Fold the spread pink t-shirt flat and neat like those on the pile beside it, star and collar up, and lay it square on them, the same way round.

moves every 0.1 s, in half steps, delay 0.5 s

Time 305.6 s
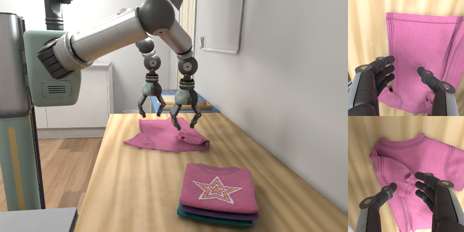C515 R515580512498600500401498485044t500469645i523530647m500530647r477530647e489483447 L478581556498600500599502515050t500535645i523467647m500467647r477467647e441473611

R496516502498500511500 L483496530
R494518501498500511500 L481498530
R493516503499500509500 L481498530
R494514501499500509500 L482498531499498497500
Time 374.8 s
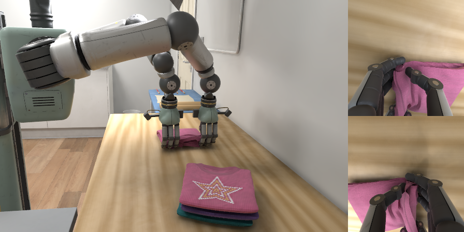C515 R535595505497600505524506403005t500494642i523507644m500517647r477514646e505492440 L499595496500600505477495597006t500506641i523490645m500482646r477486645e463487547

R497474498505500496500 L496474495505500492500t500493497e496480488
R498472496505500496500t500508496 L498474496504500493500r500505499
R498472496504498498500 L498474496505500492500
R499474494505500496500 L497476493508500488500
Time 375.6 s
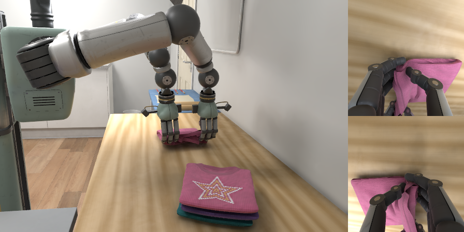C515 R535588504501600509525509403005t500494642i523507644m500516647r477512646e505488434 L499588496508599511475491597006t500507642i523491644m500483646r477488645e462484547

R499470494509500497500 L496474495514504483500i500502500r500505498
R499472494508500498500 L496474495514504483500m500511497
R499472494508502498500 L497472493512504481500
R499472494508502498500 L497474493512504481500t500491496e497492472
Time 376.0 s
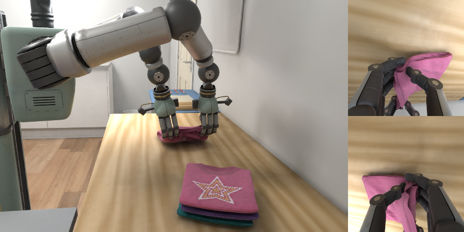C515 R535582503503599515524513404005t500494642i523507644m500516647r477512646e505485427 L499582494520596519476486596006t500507642i523491644m500483647r477488646e459476539

R499472494508500498500 L497474493514504483500e496494469
R499474494509500497500 L496474495514502483500
R498476496508500498500 L498474496511502483500i500502500r500504499
R498484499 L498484496506502490500
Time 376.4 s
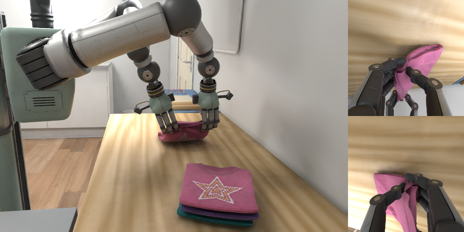C515 R536576502505598521524519405005t500494642i523507644m500516647r477512646e504483420 L499577493534590527477480595006t500507642i523492645m500483647r477489645e457470531

R497494501 Lm500511497r500504499
Li500502499
Lm500512496
R497498501501500498500 Lt500490495
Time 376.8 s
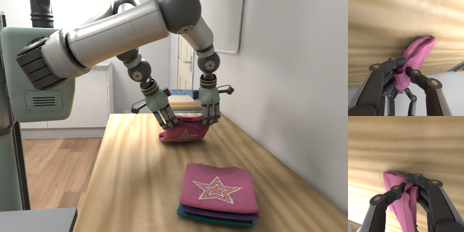C515 R536570500507596528524526406005t500494642i523507644m500516647r477512646e503482413 L500570491546582534476474594006t500507643i523492645m500483647r477490645e455468524

hold
hold
hold
Lr500504498
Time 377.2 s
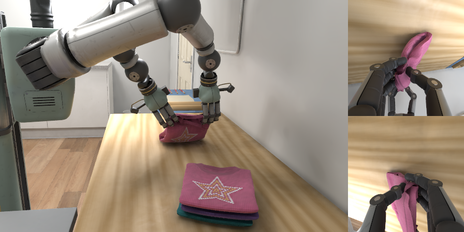C515 R536570501507596528524525406005t500494642i523507644m500516647r477512646e503482413 L500571492547581535476474593005t500507643i523493644m500483647r477491645e455468523

hold
B500498494
Lt500490496 B498494480
B496489462
B495485448
Lt500490495 B495483442
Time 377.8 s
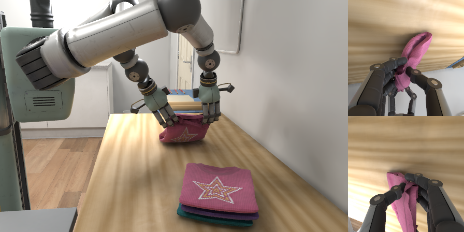C515 R536570501507596528524526406005t500494642i523507644m500516647r477512646e503482413 L500571491547581535476474593005t500507643i523493644m500483647r477491645e455468523

B494483444
B495486454
L496498507r500503499 B497492470
B500497485
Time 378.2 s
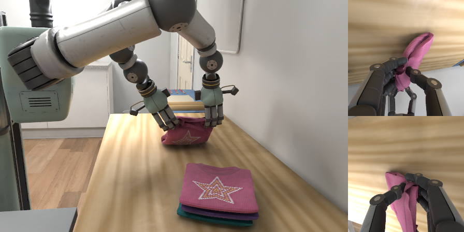C515 R538570476511596527512526404005t500494642i523507644m500516647r477512646e497482397 L501570472551581529488474596005t500506643i523493644m500483647r477492645e460468511

B508500486
B520499472
B531497456
B534496450
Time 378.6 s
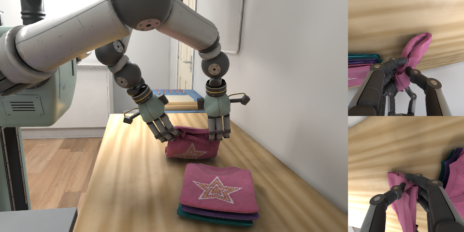C515 R538570452514596526501526404005t500494642i523507644m500516647r477512646e485482376 L501570452554581523499473596005t500506643i523493644m500483648r477492644e465468495

B530496455
B520498470
B507499488
hold
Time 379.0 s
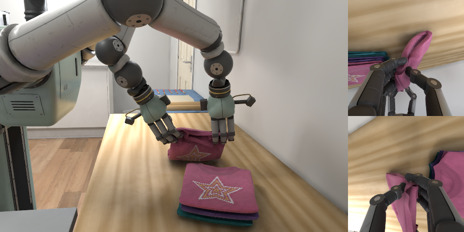C515 R544570442516596524493525404005t500494642i523507644m500516647r477512646e486482368 L507570444556581518507474596005t500506643i523493644m500483648r477492644e475468488

hold
hold
hold
hold
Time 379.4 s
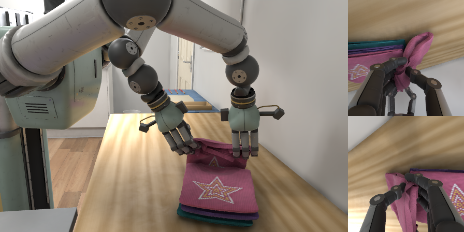C515 R552571425518596523484526405005t500494642i523507644m500516647r477512646e485482358 L515571431557581513516474595005t500506643i523493644m500483648r477492644e486468479

hold
hold
hold
hold
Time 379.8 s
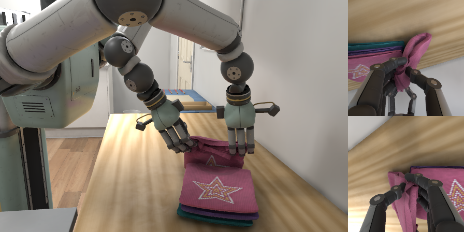C515 R551571425518596523484526405005t500494642i523507644m500516647r477512646e485482359 L514571432557581513516474595005t500506643i523493644m500483648r477492644e486468479

hold
R499496502 L499496502
R498484503e503488502 L498486503e502488501
R498468503e503472502 L496468502e503472499
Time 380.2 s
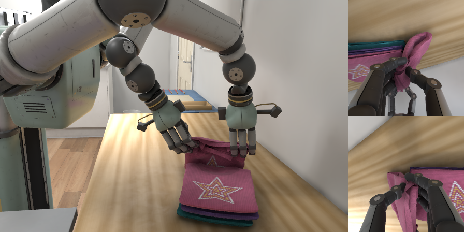C515 R551570426518596523484526405005t500494642i523507644m500516647r477512646e485482359 L514570432557581513516474595005t500506643i523493644m500483648r477492644e486468479

R496456502e503460502 L496456502e503460499
R497456501e503458502 L497456501e501458498
R499460502e502464504 L499462502e501464498
R499476502e502478504 L499476502e502478501
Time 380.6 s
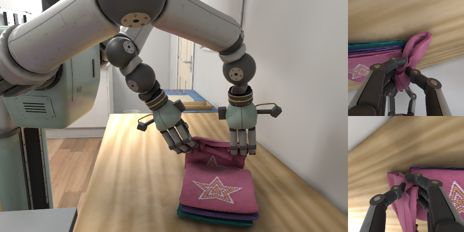C515 R551569426518596523484526405005t500494642i523507644m500516647r477512646e485481359 L514569432557581513516474595005t500506643i523493644m500483648r477492644e486467479

hold
hold
hold
hold
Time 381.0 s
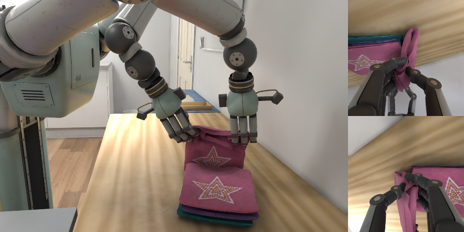C515 R551560426518596523484526405005t500494642i523507644m500516647r477512646e485472359 L514560432557581513516474595005t500506643i523493644m500483648r477492644e486458479

L496496502
hold
R498498503 L498498503
R500498507 L498498506 B500500498
R501498513500498500500 L501498510500498500500 B500500495
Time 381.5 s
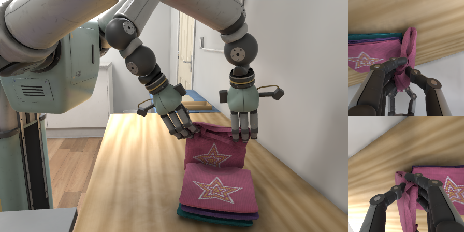C515 R551559426518596523484526405005t500494642i523507644m500516647r477512646e485471359 L514560432557581513516474595005t500506643i523493644m500483648r477492644e486457479

R501498517500496500500 L500498514500496500500 B500500493
R500498522500496500500 L499498516500496500500 B500500491
R502496527500496500500 L501498520500496500500 B500500488
R504496531500496500500 L502498523500494500500 B500500486
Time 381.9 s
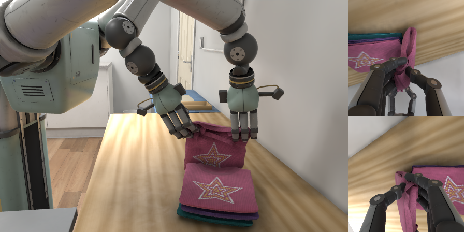C515 R551559426518596523484526405005t500494642i523507644m500516647r477512646e485471359 L514559432557581513516474595005t500506643i523493644m500483648r477492644e486457479

R504498534500494500500 L502498527500494500500 B501499485
R504498538500492500500 L502498530500494500500 B501499483
R506498542500492500500 L505498529500492500500 B500500481
R505498544500492500500 L504498534500492500500 B500500480
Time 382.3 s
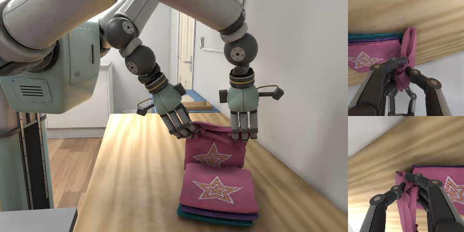C515 R551559426518596523484526405005t500494642i523507644m500516647r477512646e484471360 L514559432557581513516474595005t500506643i523493644m500483648r477493644e488457479

R506498546499492497500 L502498537501492498500 B500500479
R506498549499492497500 L504498538501490498500 B500500478
R506498549500492500500 L505498537500490500500 B500500477
R508496550500490500500 L505498537500490500500 B501499476
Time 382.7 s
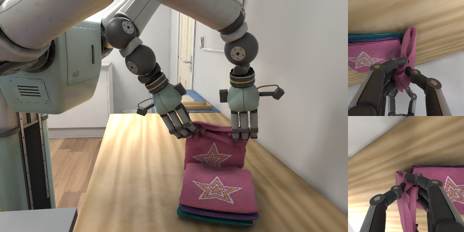C515 R551559426517596523484526405005t500494642i523507644m500516647r477512646e483471361 L514559432556582513516474595005t500506643i523493644m500483648r477493644e490456477

R508498550500490500500 L507498538500492500500 B501499477
R508498548500492500500 L505498537500492500500e508494521 B501500477
R506498549500492500500 L504498538500490500500e507494519 B500500477
R505498548501492498500 L503498535500490500500e510496518 B500500478
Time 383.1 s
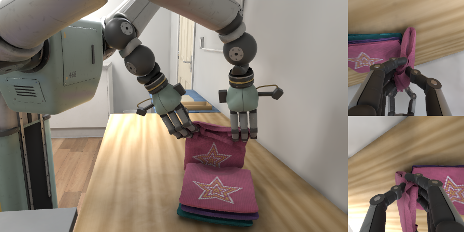C515 R551559426518596523484525405005t500494642i523507644m500516647r477512646e480471364 L514559432557581513516474595005t500506643i523493644m500483648r477493644e494456476

R504498545501492498500 L503498535500492500500 B500500479
R507498540500492500500 L504498531500492500500 B500500480
R507500540500492500500 L505500529500492500500 B500499481
R503500535500494500500 L503498528500494500500 B501499484
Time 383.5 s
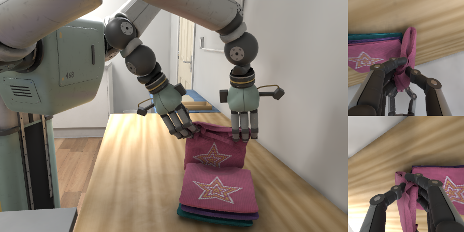C515 R551559426518596523484525405005t500494642i523507644m500516647r477512646e478471367 L514559432557581513516474595005t500506643i523493644m500483648r477493644e497454473

R502498530500494500500 L501498524501494498500 B501500485
R504498527 L501498520 B500500487
R504498524500496500500 L501498517500496500500 B500500489
R500496519 L500498514 B500500492
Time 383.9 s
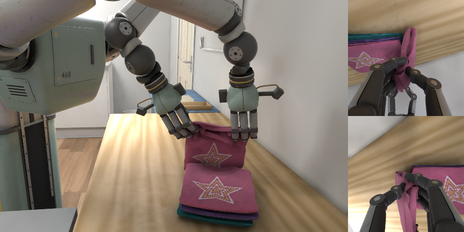C515 R551559425518596523484526405005t500494642i523507644m500516647r477512646e475472369 L514559432556582513516474595005t500506643i523493644m500483648r477493644e500454471

R500498512500498500500 L501498510500498500500 B500500494
R500498507 L498498506 B500500496
L498498503
hold
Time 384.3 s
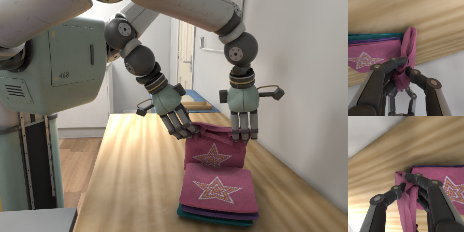C515 R551559425518596523484526405005t500494642i523507644m500516647r477512646e474472371 L514559432557581513516474595005t500506643i523493644m500483648r477493644e502454469

R497498501
hold
hold
hold
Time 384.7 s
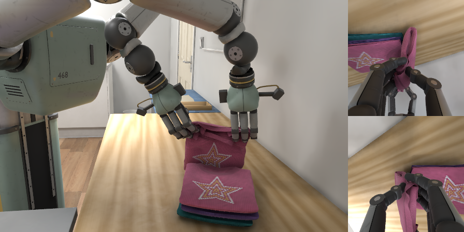C515 R551559425518596523483526405005t500494642i523507644m500516647r477512646e473472371 L514559432557581512517474595005t500506643i523493644m500483648r477493644e502454469

R498496499 L498496499
R500484493 L500484493e486482503
R501472487498502499500 L500472488498502499500e469462504
R502464482 L501464484498502496500e462456504
R501464484498502499500 L501464484498502496500m500513496e462460504
R504466483 L504464483e459460505
R504468483498502499500 L504466483497500498500e459462505
R500474478497500498500 L500474478496500500500e459468497
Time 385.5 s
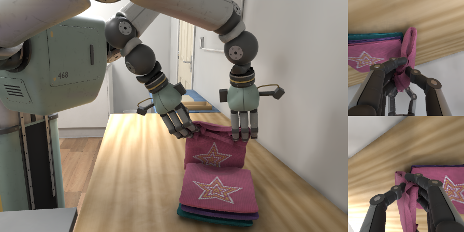C515 R551557424518596522483525405005t500494642i523507644m500516647r477512646e472471371 L515557431557581512517474595005t500506643i523493644m500483648r477493644e499449469

R496480473497500498500 L494480472496502500500e459476490
R493484470497500498500 L491482470e473488487
R493484467496500500500 L493484470497500498500e486498489
R493484470 L495484471496500500500
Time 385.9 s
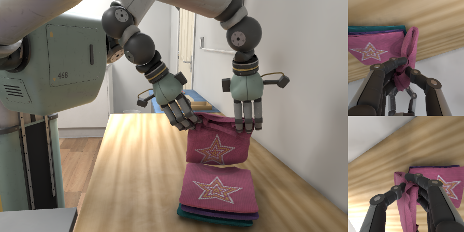C515 R552550420519596521482525405005t500494642i523507644m500516647r477512646e470467371 L515550427559580510518475595005t500506643i523493644m500483648r477493644e490441470

R494486472497502501500m500489496 L495484471496500500500
R494484472496502500500 L492484471
R492484471496500500500 L492486471496500500500
R492490471496500500500 L492490471
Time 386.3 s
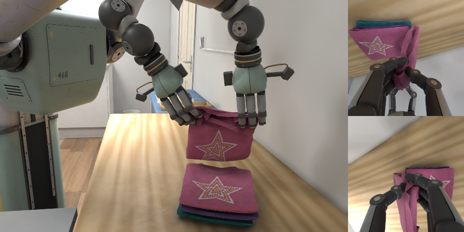C515 R552546414520596519482522404005t500494642i523507644m500516647r477512646e468464368 L515546421559580508518477596005t500506643i523493644m500483648r477492644e483437468

R493496470 L492496471496502500500
R493498470496500500500 L492498471
R492498471496500500500 L491498470497500498500
R491496473496500500500r500494498 L491496470496500500500i500502499r500503499
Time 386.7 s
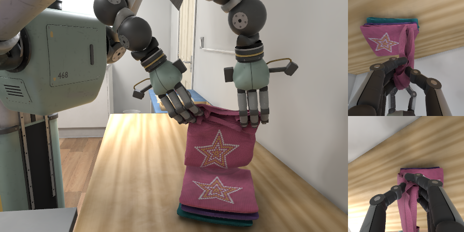C515 R550542406520597516482519404005t500494642i523507644m500516647r477512646e465462366 L514542413559580505518481597005t500505643i523493644m500483648r477492644e481437466

R491496470 L492496471496500500500e505514484
R492498471496500500500 L494496472496500500500e515522484
R493498470496500500500 L492498471496500500500e521526482
R492498471496502500500 L492498471496500500500e524528482
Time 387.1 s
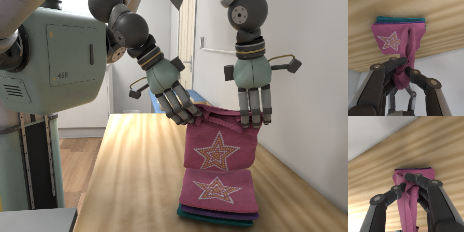C515 R549542400521597513482517403005t500494642i523507644m500516647r477512646e463460363 L513542407559580503518483597005t500505643i523493644m500483648r477492644e479439462

R491498473496502500500 L491498473497502498500e521530482
R493498474496500500500 L492498476496502500500e517526485
R493498477494500501500 L493498477496500500500e513522487
R494498480494500501500 L495498478496500500500e509520487
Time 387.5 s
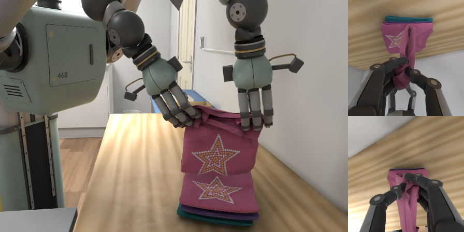C515 R548542393521597510482514403005t500494642i523507644m500516647r477512646e461459360 L511542400559580501518486597005t500505642i523493644m500483648r477493645e482442459

R494500480 L492500479494500501500e509520487
R493498477496500500500 L492500479494500501500e510518488
R493500477494500501500 L492500479496500500500e509520487
R492500479494500501500 L493500477496500500500e506520487
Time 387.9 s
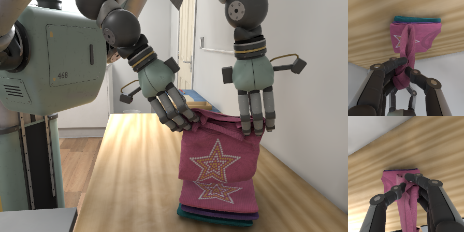C515 R546542386521597507482511402005t500494642i523507644m500516647r477512646e459459358 L510542394559580498519489598005t500505642i523493644m500483648r477493645e485448456

R493500481494500501500 L494500480496500500500e508520488
R496498488 L497498491
hold
hold
